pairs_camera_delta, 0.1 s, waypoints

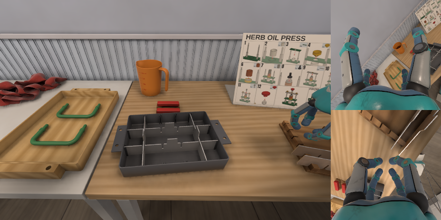R 351 45 334, 5 67 74, -43 69 -59, 24, tips 0 -19 123, 19 0 123, 0 19 123, -19 0 123. L -244 -295 9, 39 -31 87, 92 10 -38, 126, tips 0 73 123, 73 0 123, 0 -73 123, -73 0 123. Base. Head -20 38. Camera 362, 0 -79 -62

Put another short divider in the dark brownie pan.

R: position x=+60 y=+6 z=-8 rotation rx=-4.6 ry=+12.3 rz=+11.5 grip=-1 index index_x=+1 index_y=+0 index_z=+0 middle middle_x=+0 middle_y=+1 middle_z=+0 ring ring_x=-1 ring_y=+0 ring_z=+1 | L: position x=+0 y=-1 z=+0 | base forward=+0 left=+0 turn_left=+0.0 | head pan=+0.9 tilt=-0.5
